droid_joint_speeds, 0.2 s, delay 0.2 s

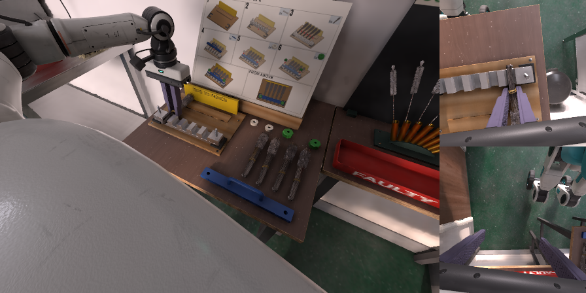R joints 118 76 -87 119 -68 113 -132, 330 -345 224, 0 0 -100, 0 100 0, 128. L joints 85 76 -89 93 -90 89 -154, 421 469 31, -5 -1 -100, -17 99 0, 18. Torso joints 251. Base. Head 38 52. Camera 129 46 453, 49 38 -78, 62 -79 0

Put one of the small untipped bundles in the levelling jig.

[0.00, 0.00, 0.00, 0.00, 0.00, 0.00, 0.00, 0.00, 0.00, -0.01, 0.00, -0.02, 0.00, 0.00, -0.01, 0.74, 0.000, 0.000, 0.000, 0.00, 0.00, 0.00]
